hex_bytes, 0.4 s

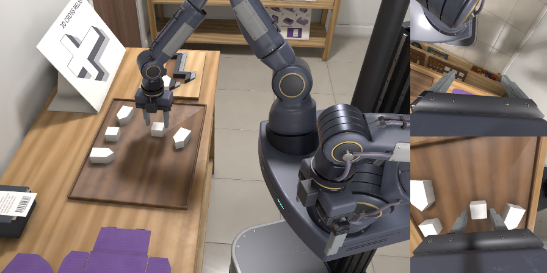R -167 877 987, 0 100 0, 99 0 -16, 51. L 199 634 433, 0 100 0, 26 0 -97, 110. Base. Camera 930, -1 69 72, 100 1 0

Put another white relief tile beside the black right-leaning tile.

80380486F800800800888800800800800800800000800800800
